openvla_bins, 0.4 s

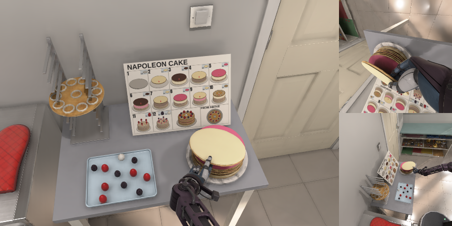R 130 158 884, 45 -74 50, 5 58 81, 7, tips 12 29 105, 20 47 105, 6 48 105, -8 35 47, -18 34 43. Base. Camera 1721, -1 -65 -76

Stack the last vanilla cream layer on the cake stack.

129 144 148 97 116 136 0 127 129 128 128 129 128 128 128 128 128 129 127 128 129 128 128 128 128
